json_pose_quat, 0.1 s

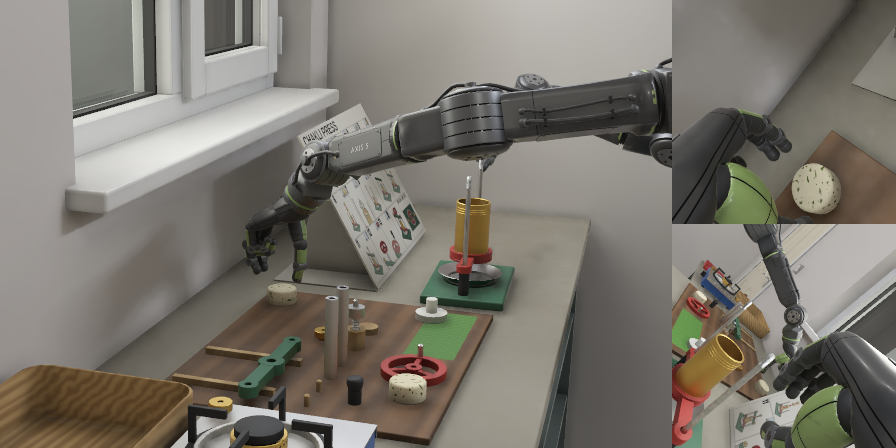R 549 -79 207, 11 58 -81, -15 81 56, 30, tips 15 25 124, 21 69 126, 4 69 125, -12 70 122, -28 72 109. L 680 348 68, 1 1 -100, -100 2 -1, 62, tips 15 -8 124, 24 -85 125, 6 -85 125, -10 -40 66, -21 -39 59. Base. Camera -394 1657 588, 57 -78 -25, -80 -60 2
{"right": {"position": [0.549, -0.079, 0.207], "rotation": [0.077, -0.053, 0.949, 0.302], "gripper": 0.030, "thumb": [0.015, 0.025, 0.124], "index": [0.021, 0.069, 0.126], "middle": [0.004, 0.069, 0.125], "ring": [-0.012, 0.070, 0.122], "little": [-0.028, 0.072, 0.109]}, "left": {"position": [0.680, 0.348, 0.068], "rotation": [0.005, -0.702, 0.713, 0.000], "gripper": 0.062, "thumb": [0.015, -0.008, 0.124], "index": [0.024, -0.085, 0.125], "middle": [0.006, -0.085, 0.125], "ring": [-0.010, -0.040, 0.066], "little": [-0.021, -0.039, 0.059]}, "base": [0.000, 0.000, 0.000]}

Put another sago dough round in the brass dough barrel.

{"right": {"rotation": [0.077, -0.053, 0.949, 0.303], "middle": [0.004, 0.070, 0.125]}, "left": {"position": [0.679, 0.342, 0.056], "rotation": [0.004, -0.701, 0.713, 0.000], "gripper": 0.063, "little": [-0.021, -0.039, 0.060]}}
